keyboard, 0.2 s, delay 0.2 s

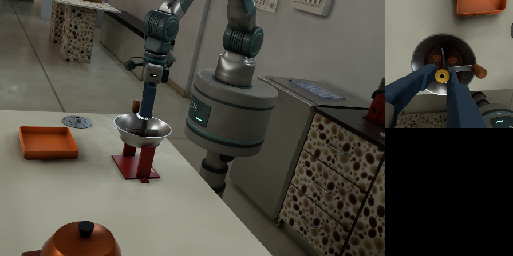R -51 396 1108, 1 100 0, -10 0 100, 28. Camera 580, 8 35 93, 98 -22 0

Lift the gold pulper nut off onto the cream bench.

> a1 s1 q7 x28
